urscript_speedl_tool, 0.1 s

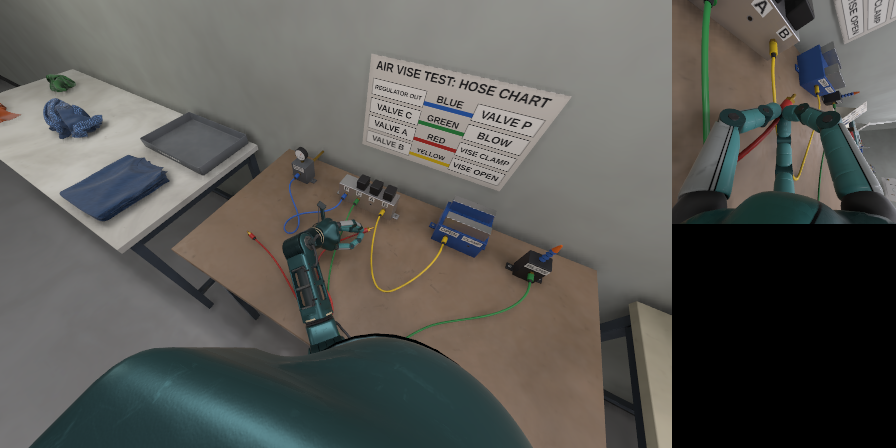R 74 634 447, 87 36 34, 49 -47 -74, 4, tips 0 -13 152, 6 3 150, -10 6 152. Base. Camera 711, 0 80 60, 100 0 0

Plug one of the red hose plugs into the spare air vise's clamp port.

speedl(in_tool([-0.037, 0.176, 0.137, -0.11, -0.03, 0.03]), a=5)
rq_move(255)
set_thumb([0.000, 0.000, 0.000])
set_index([0.000, 0.000, 0.000])
set_middle([0.000, 0.000, 0.000])
set_base([0.000, 0.000, 0.00])
